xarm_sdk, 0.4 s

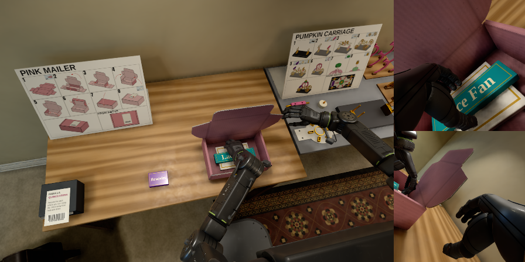R 529 -218 108, 31 58 -76, 36 67 65, 48, tips 13 9 105, 18 70 105, 3 70 105, -11 70 102, -23 71 92. L 449 17 41, 2 0 -100, -100 2 -2, 57, tips 12 -5 105, 18 -74 105, 3 -74 105, -11 -74 102, -23 -74 92. Base. Camera 176 286 925, 41 -14 -90, -20 -98 6
right.set_servo_cartesian([529.5, -218.3, 108.0, 139.2, -0.3, 151.7])
right.set_gripper_position(505)
right.move_thumb(12.5, 9.2, 104.5)
right.move_index(18.2, 69.7, 105.1)
right.move_middle(3.3, 69.7, 105.1)
right.move_ring(-10.9, 70.2, 102.2)
right.move_little(-23.4, 71.2, 92.1)
left.set_servo_cartesian([448.7, 16.7, 40.6, -179.0, -0.1, -91.4])
left.set_gripper_position(599)
left.move_thumb(12.5, -4.6, 104.6)
left.move_index(17.7, -74.1, 105.1)
left.move_middle(3.0, -73.9, 105.3)
left.move_ring(-10.8, -73.6, 102.2)
left.move_little(-22.8, -73.6, 92.1)
base.move(0.0, 0.0, 0.0)

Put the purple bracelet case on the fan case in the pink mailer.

right.set_servo_cartesian([529.1, -218.0, 108.3, 139.2, -0.3, 151.7])
right.move_thumb(12.6, 9.2, 104.5)
right.move_index(18.1, 69.9, 105.5)
right.move_middle(3.4, 69.5, 105.7)
right.move_ring(-10.9, 70.4, 102.2)
right.move_little(-22.9, 71.0, 92.1)
left.set_servo_cartesian([435.1, 38.4, 105.5, -170.1, -0.1, -91.3])
left.set_gripper_position(775)
left.move_thumb(12.5, 4.7, 104.7)
left.move_index(17.7, -82.4, 105.1)
left.move_middle(3.0, -83.3, 105.3)
left.move_ring(-10.8, -83.7, 102.2)
left.move_little(-23.6, -83.1, 88.1)
base.move(-0.1, 0.0, 0.0)
